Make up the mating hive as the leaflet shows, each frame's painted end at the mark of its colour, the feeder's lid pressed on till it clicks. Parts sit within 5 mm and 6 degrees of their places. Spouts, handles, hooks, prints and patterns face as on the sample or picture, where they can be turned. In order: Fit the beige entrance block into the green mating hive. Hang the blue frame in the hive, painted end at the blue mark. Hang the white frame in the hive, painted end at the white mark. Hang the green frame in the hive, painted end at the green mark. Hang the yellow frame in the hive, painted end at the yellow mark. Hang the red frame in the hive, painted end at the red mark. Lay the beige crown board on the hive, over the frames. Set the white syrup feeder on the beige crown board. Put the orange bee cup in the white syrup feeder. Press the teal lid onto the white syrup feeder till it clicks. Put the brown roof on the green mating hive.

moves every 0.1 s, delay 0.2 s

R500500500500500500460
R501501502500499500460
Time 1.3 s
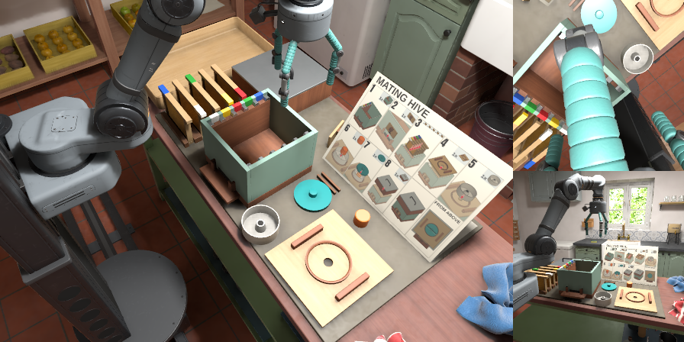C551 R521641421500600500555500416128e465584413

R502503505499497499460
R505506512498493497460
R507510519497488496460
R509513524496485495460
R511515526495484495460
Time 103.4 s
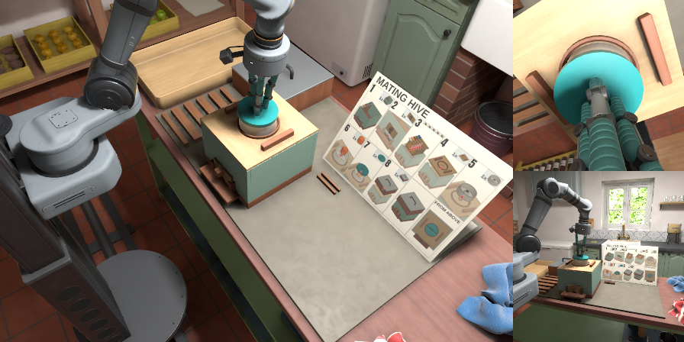C551 R501673440492600506577510437022e450581431

R501503500497500497500
R502503498499500499500
hold
hold
hold
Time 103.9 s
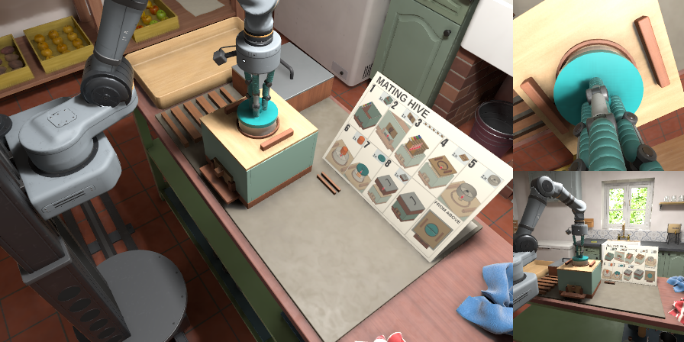C551 R500675440500600499577500436022e446580434

R500503500
R500505500
R500508500
R500510500
R500512500
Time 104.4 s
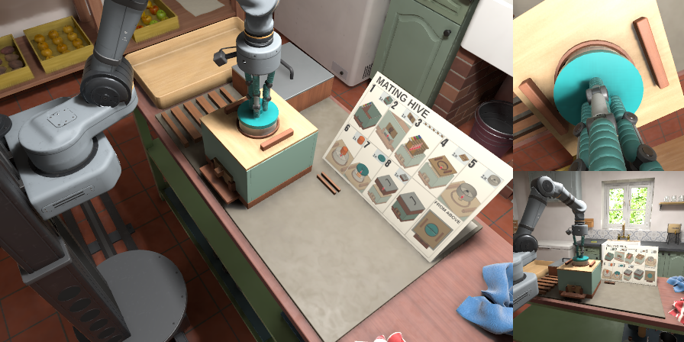C551 R500675440500600500577500436022e446580434

R500513500
R500511500
R500509500
R500505500
R500501500
R500500500
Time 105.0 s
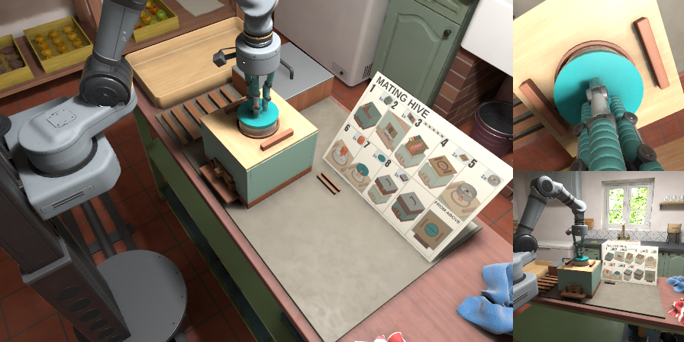C551 R500675440501600500577499436022e446580434

hold
R500500500
hold
R500500500500500500510
R500500500500500500509
hold
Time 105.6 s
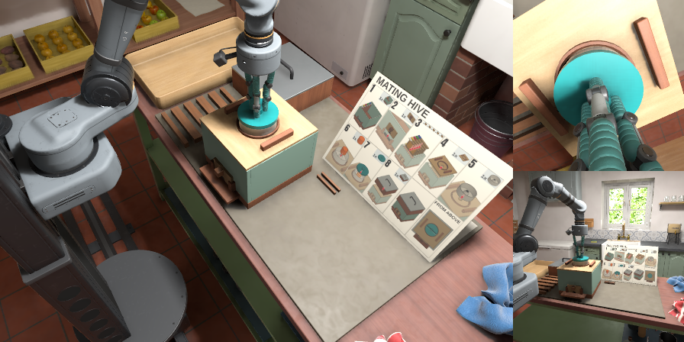C551 R500675440500600500577500436022e446580434

hold
hold
hold
R500494500
R500486500
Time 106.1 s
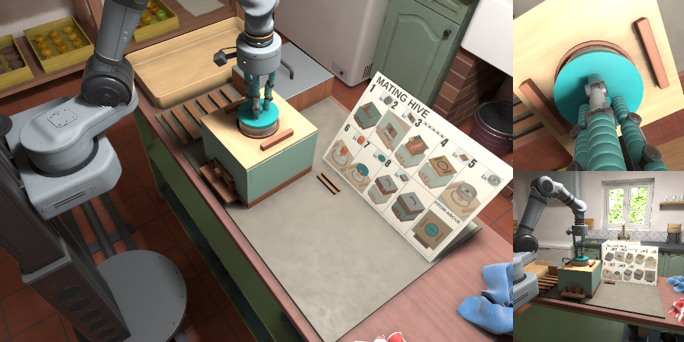C551 R500675440500600500577500436031e446580434

R501474503
R502466509500498499500
R504467523501493498500
R507474537502488497500
R509485547503482495500
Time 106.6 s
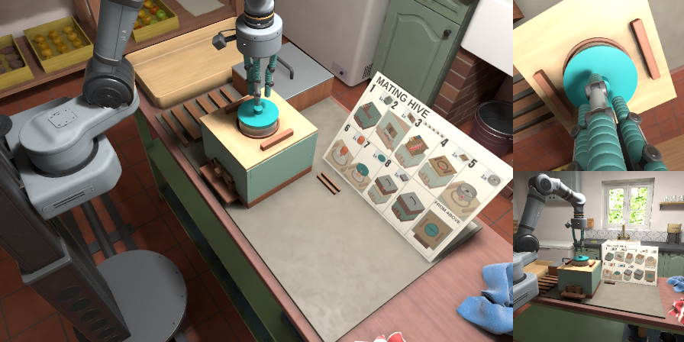C551 R501663443501600500578499438031e443579434

R510495552504477493500
R509503553504474491500
R509509552503474490500
R510514552502474489500
R510518551502474489500
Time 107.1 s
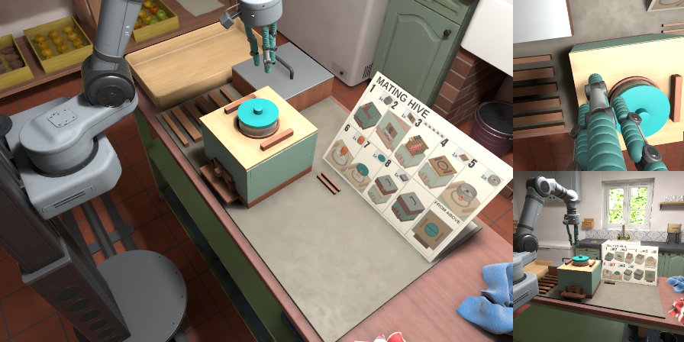C551 R506658468512599507595491472031e443580441

R509521551501474489500
R509522549501475488504
R509523549500475487500
R509524548500475487500
R509526547499477487500
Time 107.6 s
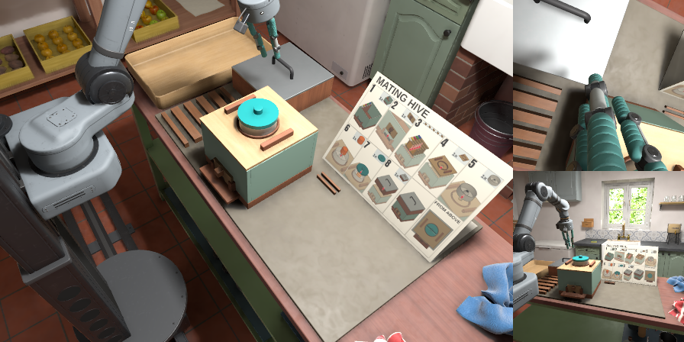C551 R511668495525595517594472517032e444583452

R509528544499480488500
R507527540499485491500
R506525533499491494500
R504519522500495497500
R502513512
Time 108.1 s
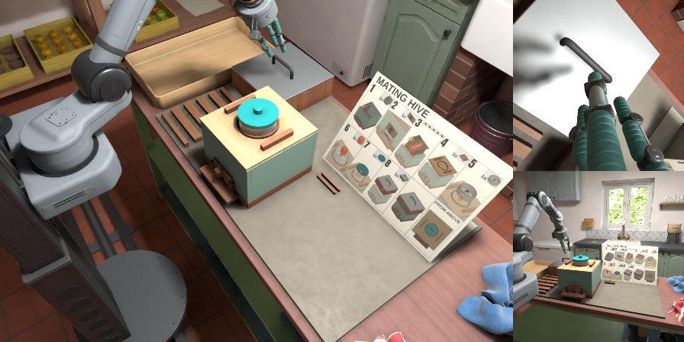C551 R516682518535590524576457549035e447591464

R502506504501500499500
hold
hold
hold
R503506502
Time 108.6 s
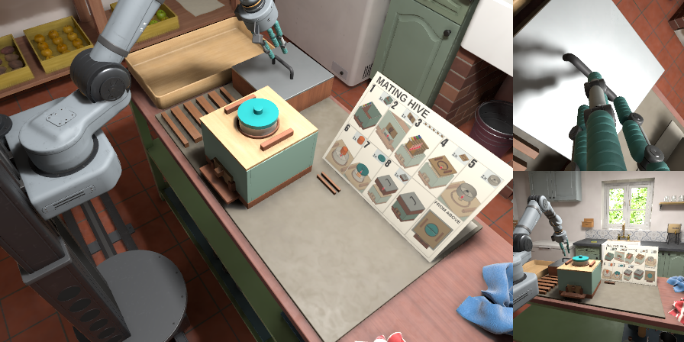C551 R517687523537590525574456551035e449596469

R507513504
R510520506
R512524507
R510522507500499500500
R508518506
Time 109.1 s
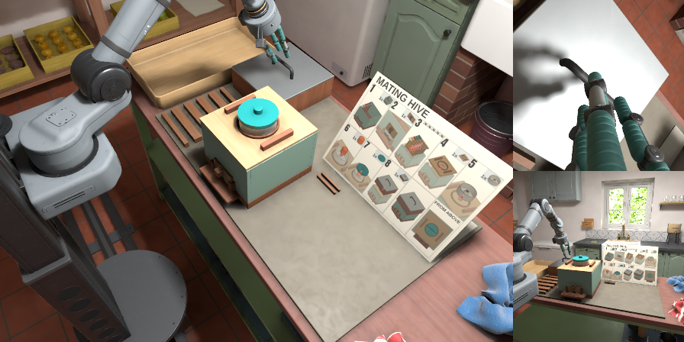C551 R520693524536590525574456551035e452600471

R505513504
R504510503500500500465
R503507502
hold
R501501500
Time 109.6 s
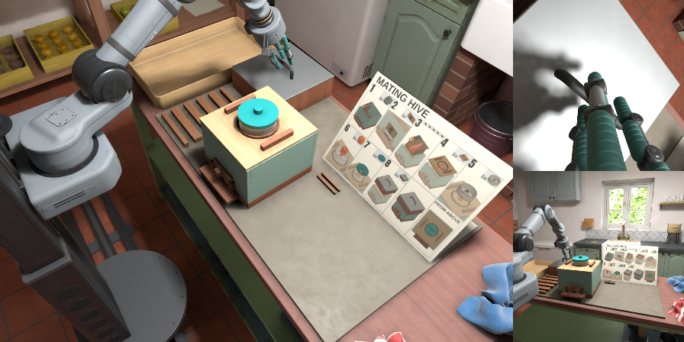C551 R524701527536590525574456551034e457607474

hold
hold
R500500500500500499500
hold
hold
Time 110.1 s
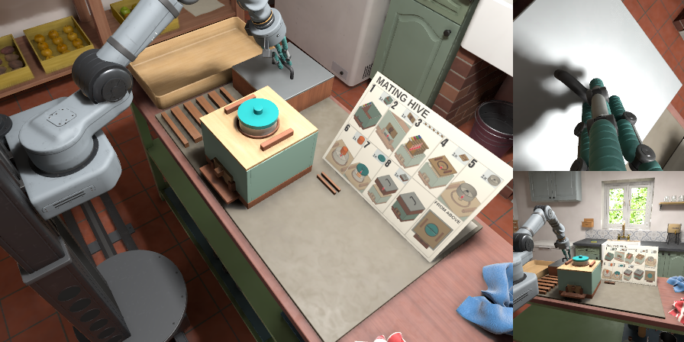C551 R524702527536590525574456551020e458608474

R500494500
R500487500
R501474501
R500463500e492487495
R500450500e490484494
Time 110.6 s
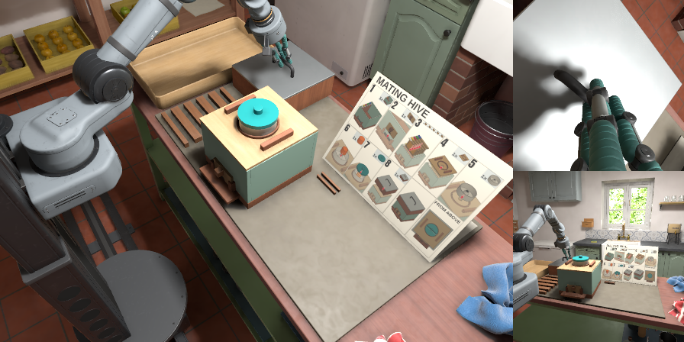C551 R524699527536590525574456551019e457607474

R499443500
R500441500
R501442499
R500442497
R499443492
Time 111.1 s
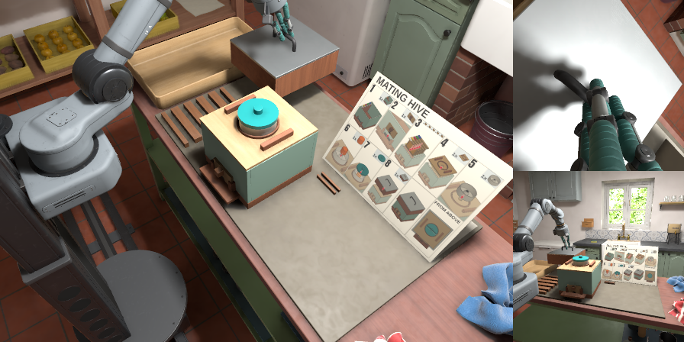C551 R524673527536590524574456552019e453600471

R495449480
R493455466
R490463456
R488470451
R487477449
